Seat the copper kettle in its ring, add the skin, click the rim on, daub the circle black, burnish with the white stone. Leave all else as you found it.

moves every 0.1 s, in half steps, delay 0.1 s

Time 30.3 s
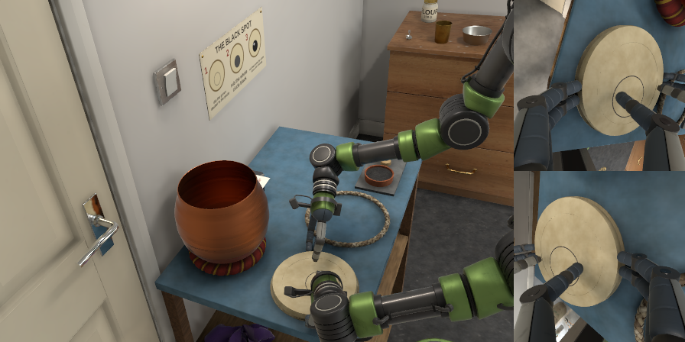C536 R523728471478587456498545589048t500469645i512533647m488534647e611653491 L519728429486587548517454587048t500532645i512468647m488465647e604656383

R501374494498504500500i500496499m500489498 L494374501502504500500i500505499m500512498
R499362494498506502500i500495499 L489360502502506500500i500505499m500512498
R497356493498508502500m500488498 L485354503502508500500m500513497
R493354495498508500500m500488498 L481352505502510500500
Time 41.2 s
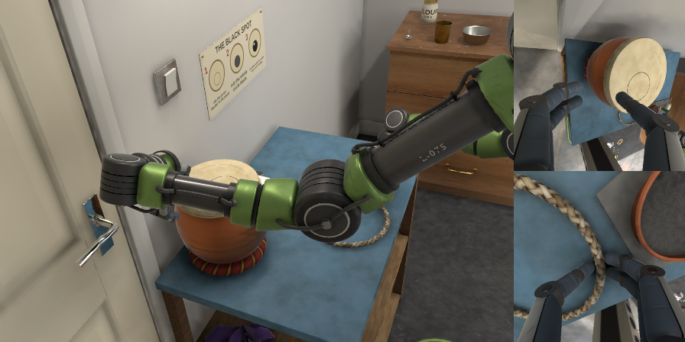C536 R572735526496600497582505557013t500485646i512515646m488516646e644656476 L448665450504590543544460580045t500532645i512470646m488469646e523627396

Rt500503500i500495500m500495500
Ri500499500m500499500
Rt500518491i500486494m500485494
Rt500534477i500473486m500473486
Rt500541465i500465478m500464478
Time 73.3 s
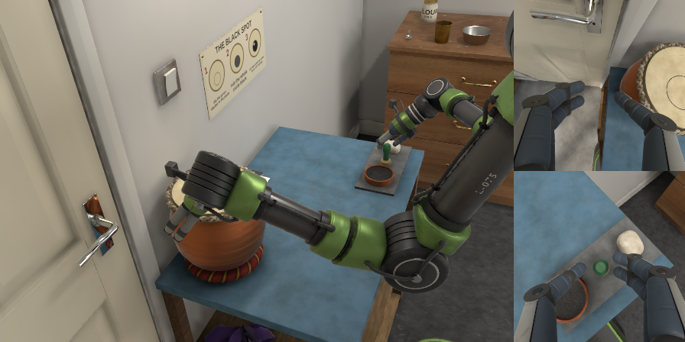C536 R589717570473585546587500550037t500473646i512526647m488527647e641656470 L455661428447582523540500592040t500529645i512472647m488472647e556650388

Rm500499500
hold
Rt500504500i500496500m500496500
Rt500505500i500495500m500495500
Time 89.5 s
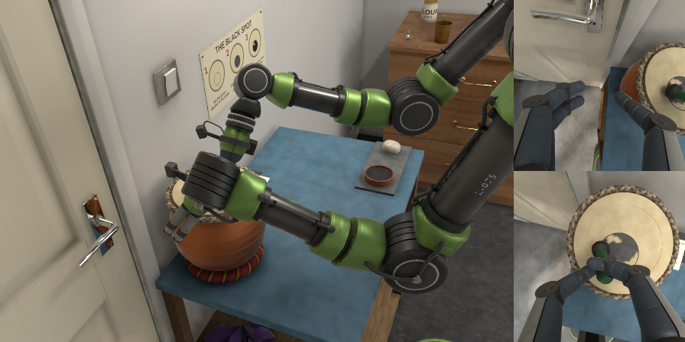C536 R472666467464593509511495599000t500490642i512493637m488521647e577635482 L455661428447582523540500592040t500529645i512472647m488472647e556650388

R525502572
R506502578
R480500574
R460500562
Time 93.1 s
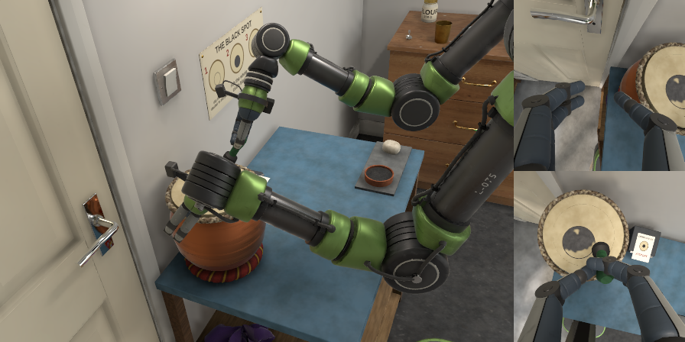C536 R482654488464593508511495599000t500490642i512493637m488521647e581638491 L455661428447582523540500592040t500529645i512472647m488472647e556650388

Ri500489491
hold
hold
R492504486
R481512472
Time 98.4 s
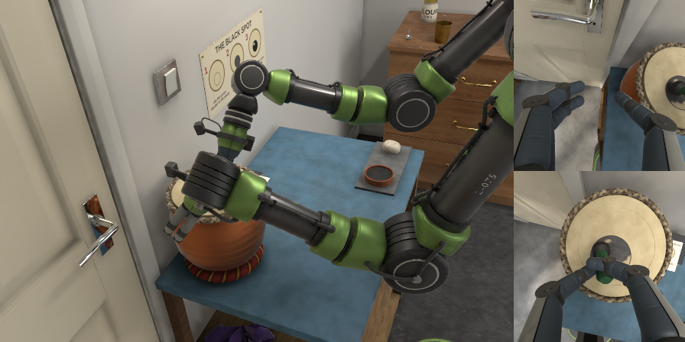C536 R469666470465593509511495599000t500490642i512492637m488521647e575633483 L455661428447582523540500592040t500529645i512472647m488472647e556650388

R524442535
R555444563
R578454586
R586460593i500491493
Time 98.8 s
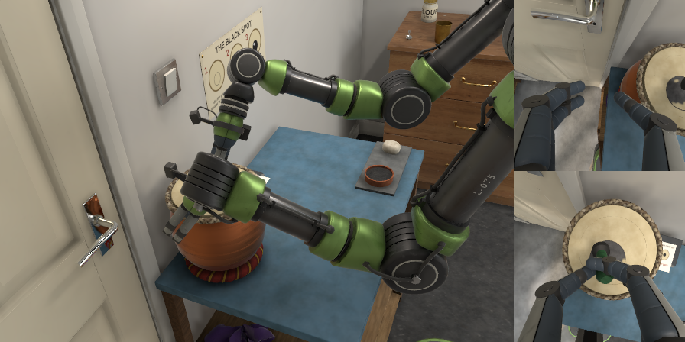C536 R469659473464593509511495599000t500490642i512492637m488521647e574632485 L455661428447582523540500592040t500529645i512472647m488472647e556650388

R578468584
R562476569
R541486544
hold
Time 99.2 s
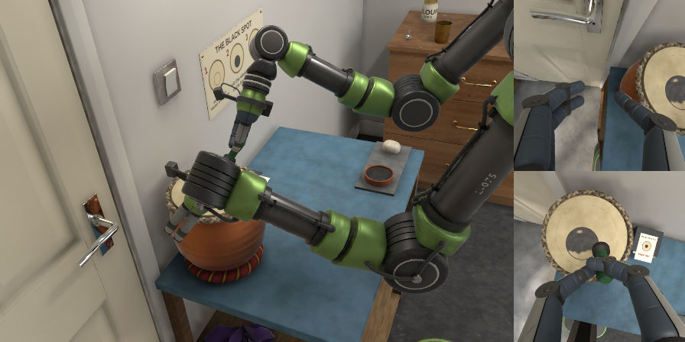C536 R481654486464593508511495599000t500490642i512492637m488521647e581638490 L455661428447582523540500592040t500529645i512472647m488472647e556650388

R511496508
Ri500490492
hold
hold
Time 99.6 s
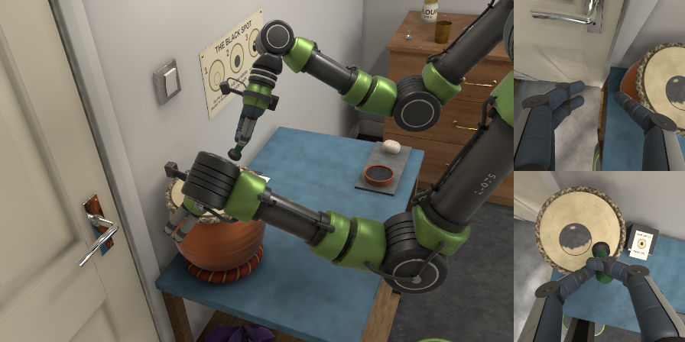C536 R484653489464593508511495599000t500490642i512492637m488521647e582639491 L455661428447582523540500592040t500529645i512472647m488472647e556650388

R496500497499508496500
R489502494500518492500
R478504488499528486500
R471506482497536481500
R465506479494542479500
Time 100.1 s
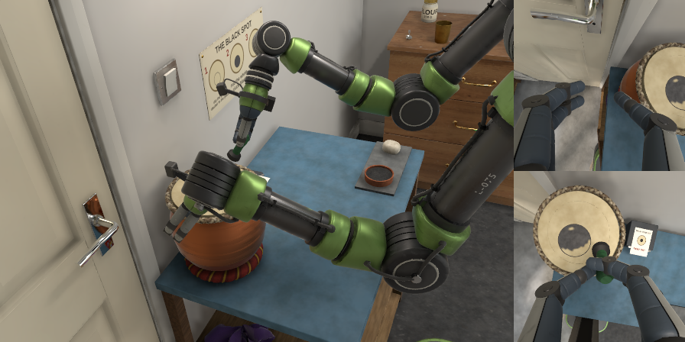C536 R482654489469594511518495598000t500490642i512492637m488521647e581637491 L455661428447582523540500592040t500529645i512472647m488472647e556650388

R465508479494546479500i500489491
R465508479492548480500
R465508481490548480500
R465508481490548480500
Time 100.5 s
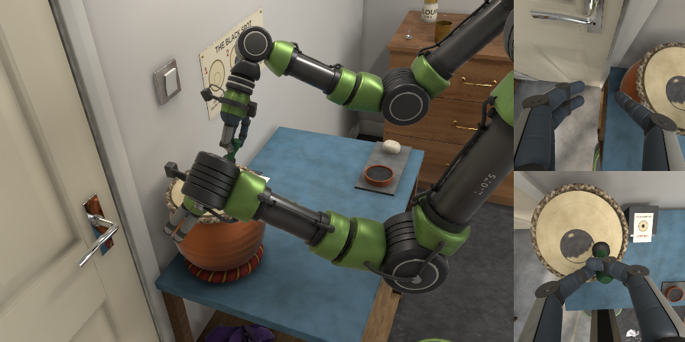C536 R477655485483598513539494592000t500490642i512492636m488521647e574632488 L455661428447582523540500592040t500529645i512472647m488472647e556650388

R465508481487546481500
R465508481487546481500
R464508483485546483500
R466508484483548485500
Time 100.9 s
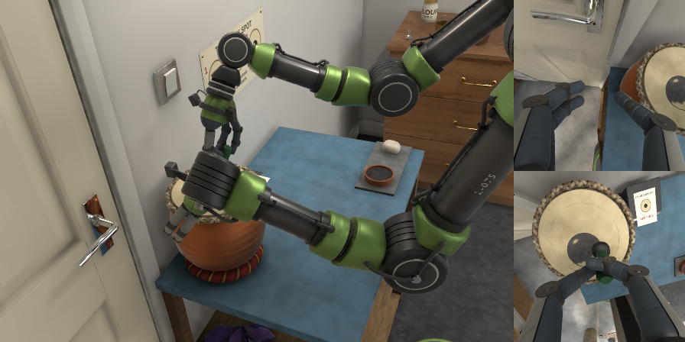C536 R471657482497600509561494579000t500490642i512492636m488521647e567625487 L455661428447582523540500592040t500529645i512472647m488472647e556650388

R466508484483548485500i500489490
R466510484482548486500
R466510484482546486500
R467510482480546488500
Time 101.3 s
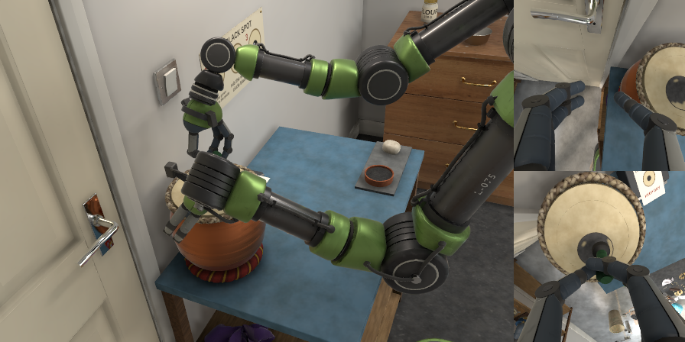C536 R465659479508600500579494561000t500490642i512492636m488521647e561617487 L455661428447582523540500592040t500529645i512472647m488472647e556650388

R468510484479546490500
R472514487481542492500
R478520490485534495500
R487528493489524496500
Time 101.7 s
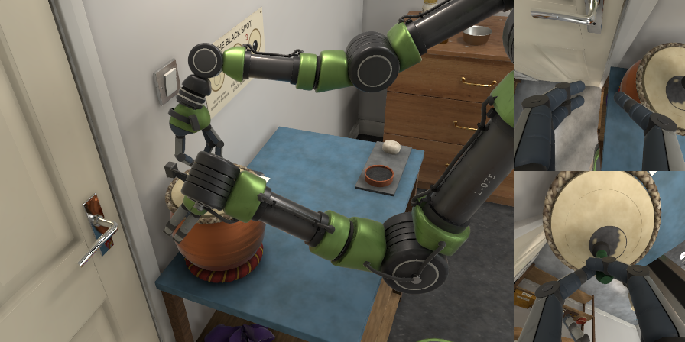C536 R460661476513598486591494541000t500490642i512492636m488521647e556609487 L455661428447582523540500592040t500529645i512472647m488472647e556650388

R494532499494512499500
R500526508
R503514519
R505504529
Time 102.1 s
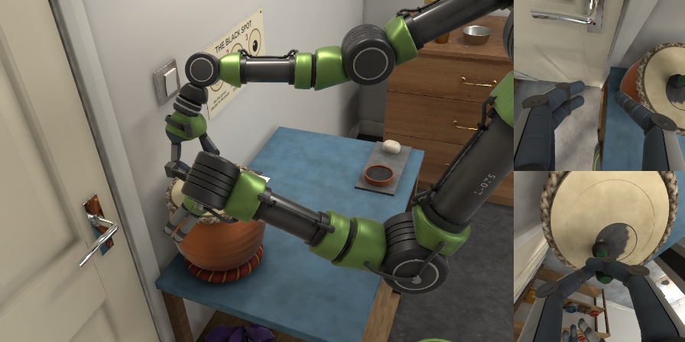C536 R457666475513597481595494532000t500490642i512492636m488521647e554606488 L455661428447582523540500592040t500529645i512472647m488472647e556650388

R506496532
R515484515
R528472493
R553476467
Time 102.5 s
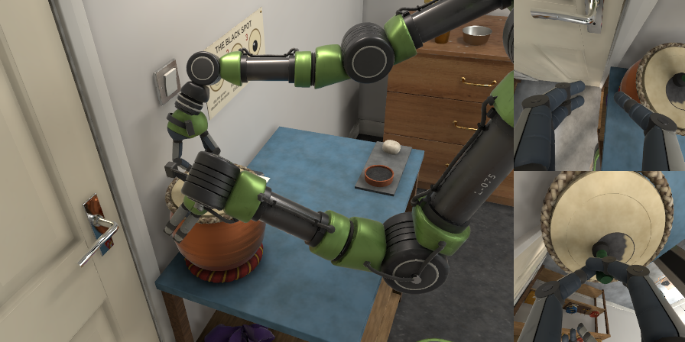C536 R458666480512597480595494532000t500490642i512492636m488521647e554606490 L455661428447582523540500592040t500529645i512472647m488472647e556650388

R572490452
R565510459i500488490
R543520476
R520520492
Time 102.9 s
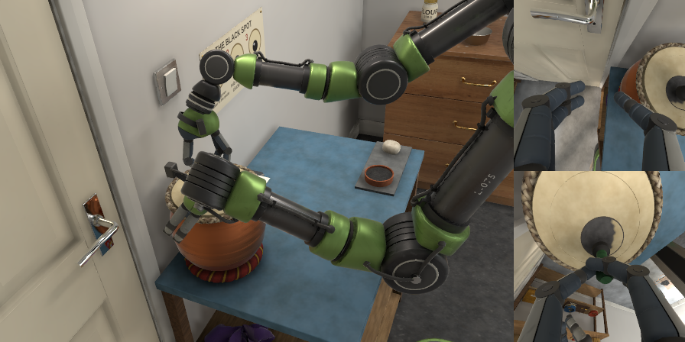C536 R466664474512597481595495532000t500490642i512492636m488521647e562619487 L455661428447582523540500592040t500529645i512472647m488472647e556650388

R510514502
R514506515
R523500529
R522500545
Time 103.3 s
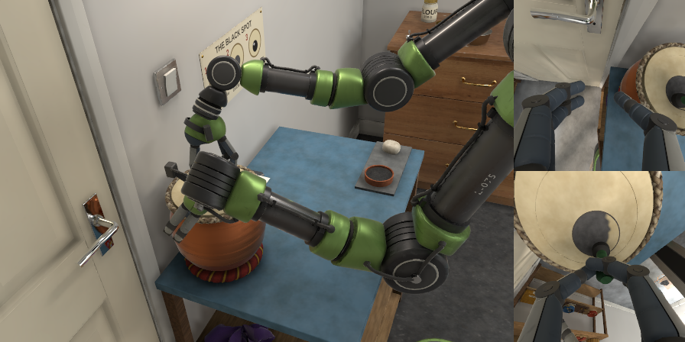C536 R468667473512597481595495532000t500490642i512492636m488521646e564622486 L455661428447582523540500592040t500529645i512472647m488472647e556650388

R514500554
R494500554
R477496545
R479484523
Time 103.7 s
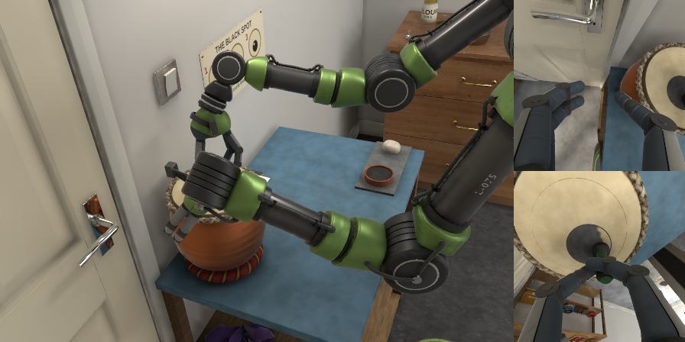C536 R470667480512597480595495532000t500490642i512492636m488521646e566623489 L455661428447582523540500592040t500529645i512472647m488472647e556650388

R489470492
R498468455
R499476427
R498494422t500530482i500488489m500454468
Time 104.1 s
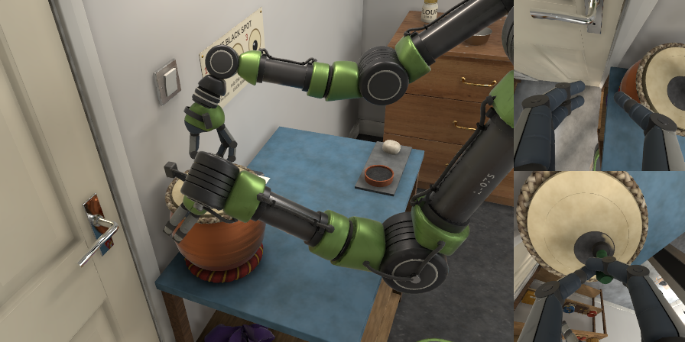C536 R467664481513597480595494532000t500490642i512492636m488521647e563620490 L455661428447582523540500592040t500529645i512472647m488472647e556650388

R496506434
R498520459
R500524480
R503520494
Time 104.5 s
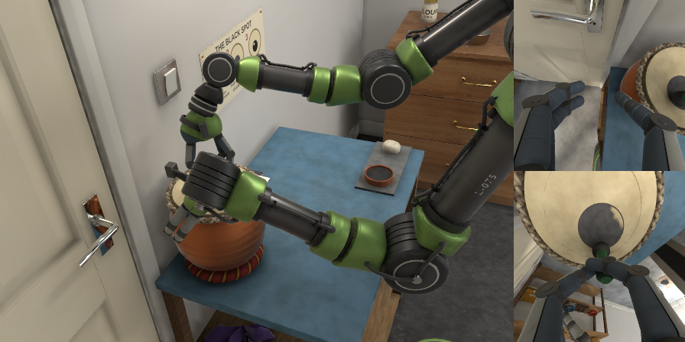C536 R466664470513597481595494532000t500490642i512492636m488521647e562619485 L455661428447582523540500592040t500529645i512472647m488472647e556650388

R506510501
R521504508
R536502515
R544502527
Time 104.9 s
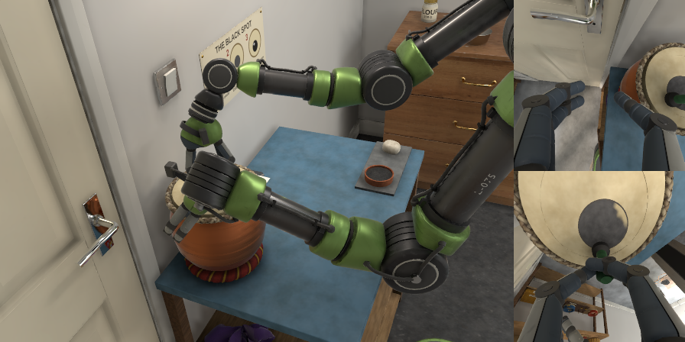C536 R467666469512597481595494532000t500490642i512492636m488521647e563620485 L455661428447582523540500592040t500529645i512472647m488472647e556650388

R544502537
R534502547
R525502553
R509502559
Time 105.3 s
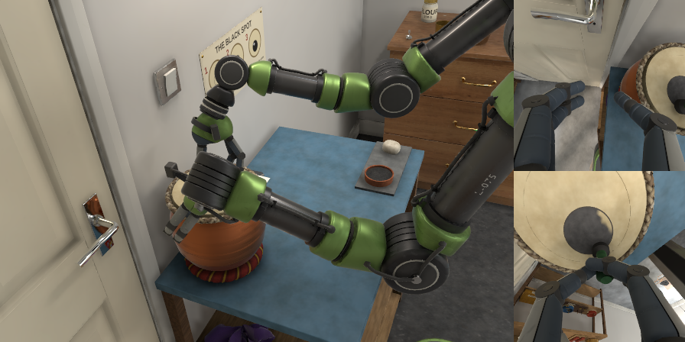C536 R472667474512597481595495532000t500490642i512492636m488521646e568626487 L455661428447582523540500592040t500529645i512472647m488472647e556650388

R497500558
R482500552
R469500547
R459498535
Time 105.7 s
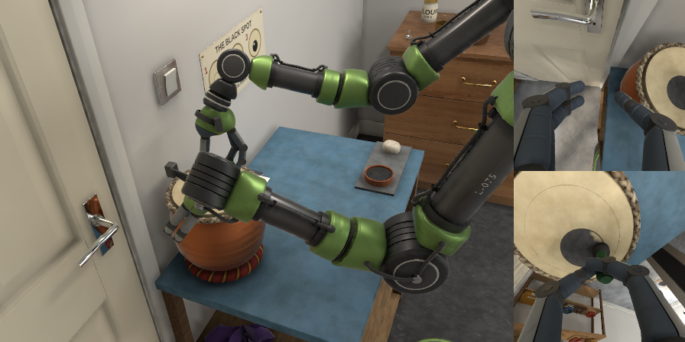C536 R473667482512597480595494532000t500490642i512492636m488521646e568625491 L455661428447582523540500592040t500529645i512472647m488472647e556650388

R457494524
R471472515
R498448510
R544434516
